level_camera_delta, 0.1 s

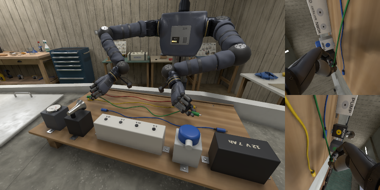R -270 315 598, -84 53 5, -2 7 -100, 2, tips 15 35 124, 15 60 125, 7 44 68, -10 40 60, -21 40 54. L 201 316 444, 72 53 -45, 56 -6 82, 2, tips 15 -35 124, 16 -60 126, 6 -45 68, -10 -40 60, -21 -40 55. Camera 374, -1 46 89, 100 2 0

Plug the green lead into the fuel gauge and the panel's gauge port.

R490491495507474500498t501510497i501491497m500500497r500500499l500501498 L459490505506527496498t501491498i501508498m500500497r500499498l500500498
